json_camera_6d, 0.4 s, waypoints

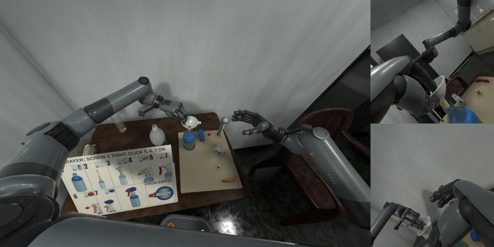R 230 -3 510, -100 6 -5, -8 -73 68, 85, tips 17 -4 123, 28 97 125, 6 97 124, -17 97 121. L -13 -10 614, 55 67 51, -76 15 63, 0, tips 17 -39 123, 24 -55 124, 6 -51 124, -13 -41 57. Base. Head 6 49. Camera 681, 0 -66 -75
{"right": {"position": [0.230, -0.003, 0.510], "rotation": [-0.001, -0.681, -0.732, -0.075, -0.730, 0.679], "gripper": 0.085, "thumb": [0.017, -0.004, 0.123], "index": [0.028, 0.097, 0.125], "middle": [0.006, 0.097, 0.124], "ring": [-0.017, 0.097, 0.121]}, "left": {"position": [-0.013, -0.010, 0.614], "rotation": [-0.341, 0.730, -0.592, -0.764, 0.152, 0.627], "gripper": 0.000, "thumb": [0.017, -0.039, 0.123], "index": [0.024, -0.055, 0.124], "middle": [0.006, -0.051, 0.124], "ring": [-0.013, -0.041, 0.057]}, "base": [0.000, 0.000, 0.000], "head": [0.100, 0.849]}

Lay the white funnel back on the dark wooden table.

{"right": {"position": [0.230, -0.002, 0.510], "rotation": [-0.012, -0.675, -0.737, -0.083, -0.734, 0.674], "gripper": 0.085, "thumb": [0.017, -0.004, 0.123], "index": [0.028, 0.097, 0.125], "middle": [0.006, 0.098, 0.124], "ring": [-0.018, 0.097, 0.121]}, "left": {"position": [-0.014, -0.026, 0.594], "rotation": [-0.341, 0.739, -0.581, -0.764, 0.142, 0.629], "gripper": 0.000, "thumb": [0.019, -0.056, 0.115], "index": [0.023, -0.045, 0.120], "middle": [0.006, -0.042, 0.119], "ring": [-0.013, -0.043, 0.056]}, "base": [0.000, 0.000, -0.001], "head": [0.101, 0.848]}
